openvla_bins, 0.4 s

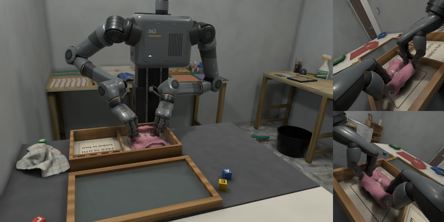R -143 93 1102, 20 88 43, 60 23 -76, 2, tips 16 35 124, 24 54 126, 6 54 126, -13 48 121. L -49 85 1137, -29 92 26, -2 -28 96, 3, tips 16 -34 123, 24 -54 126, 6 -53 126, -13 -47 121. Base. Camera 541, 4 -93 -36

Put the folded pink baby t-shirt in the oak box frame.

127 127 131 129 128 128 0 128 128 128 128 128 128 128 128 128 128 128 128 127 128 131 130 128 128 0 128 128 128 128 128 128 128 128 128 128 128 128 128 128 128
